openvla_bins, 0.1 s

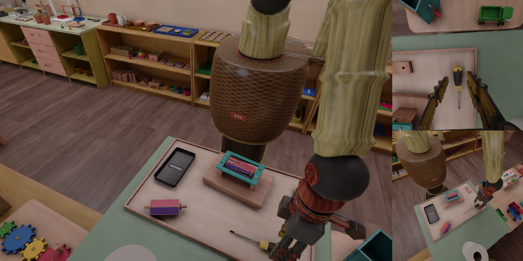R 207 273 523, -3 74 67, -42 60 -69, 50. Camera 1312, 0 -76 -65

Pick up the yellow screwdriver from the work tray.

128 132 131 128 128 128 96
